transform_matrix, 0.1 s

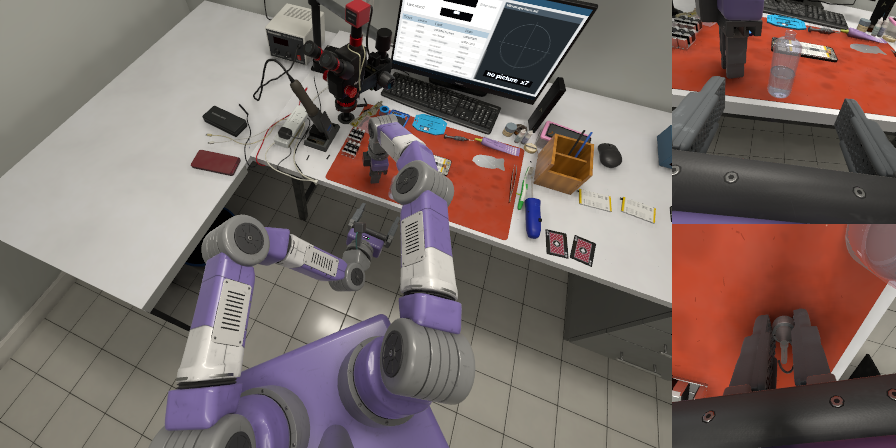R 594 -390 15, 2 0 -100, -96 29 -2, 18. L 413 -310 94, 66 -73 -17, -74 -67 0, 94. Camera 30 -24 885, 45 -18 -88, -37 -93 0
right matrix: -0.291 -0.957 0.023 0.594 -0.957 0.290 -0.004 -0.390 -0.003 -0.024 -1.000 0.015; gripper: 0.018
left matrix: 0.117 -0.743 0.659 0.413 -0.127 -0.669 -0.732 -0.310 0.985 0.002 -0.173 0.094; gripper: 0.094

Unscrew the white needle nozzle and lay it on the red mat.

right matrix: -0.290 -0.957 0.023 0.594 -0.957 0.290 -0.004 -0.390 -0.003 -0.023 -1.000 0.014; gripper: 0.046
left matrix: 0.117 -0.744 0.658 0.413 -0.127 -0.668 -0.733 -0.310 0.985 0.003 -0.173 0.094
